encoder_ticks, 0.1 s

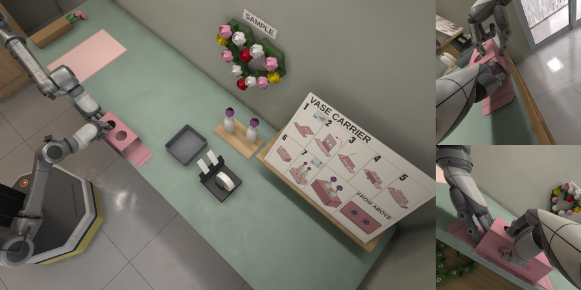R joints 21 24 -56 109 -12 -51 50, 582 14 850, 37 21 -91, 80 43 42, 18, tips 16 34 134, 25 70 136, 7 66 136, -11 44 65. L joints 39 53 -71 112 48 -34 15, 542 125 784, -2 -9 -100, -53 85 -7, 39, tips 30 -105 101, 29 -155 104, 5 -165 111, -19 -157 105. Torso joints 761. Base. Camera 858 -641 1930, 13 38 -91, 95 -32 0
2291,2316,1414,3291,1915,1462,2612,18,16,34,134,25,70,136,7,66,136,-11,44,65,2493,2651,1235,3320,2599,1656,2213,39,30,-105,101,29,-155,104,5,-165,111,-19,-157,105,761,0,0,2048

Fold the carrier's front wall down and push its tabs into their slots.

2292,2315,1414,3293,1913,1462,2612,4,17,39,133,25,67,135,7,63,135,-11,44,63,2505,2648,1225,3316,2611,1639,2213,24,30,-105,101,30,-154,105,6,-156,120,-19,-156,105,760,0,0,2048
